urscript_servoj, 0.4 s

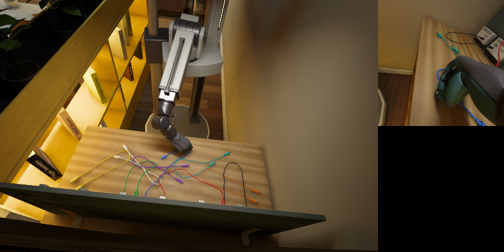R joints 20 67 26 41 -70 -83, 513 -38 -6, -16 13 -98, 63 77 0, 0, tips 17 38 102, 20 57 103, 7 34 78, -8 29 69, -18 31 62. Torso joints 705. Base. Camera 1011 -161 899, -57 15 -81, 12 99 9
servoj([0.3502, 1.1672, 0.026, 0.7236, -1.2185, -1.4430])
rq_move(255)
set_thumb([0.017, 0.038, 0.102])
set_index([0.020, 0.057, 0.103])
set_middle([0.007, 0.034, 0.078])
set_ring([-0.008, 0.029, 0.069])
set_little([-0.018, 0.031, 0.062])
set_torso([0.705])
set_base([0.000, 0.000, 0.0000])

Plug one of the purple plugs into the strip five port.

servoj([0.3499, 1.1644, 0.026, 0.7246, -1.2175, -1.4449])
rq_move(214)
set_thumb([0.018, 0.023, 0.105])
set_index([0.017, 0.071, 0.105])
set_middle([0.007, 0.037, 0.086])
set_ring([-0.009, 0.031, 0.077])
set_little([-0.018, 0.032, 0.070])
set_base([0.000, 0.000, -0.0001])
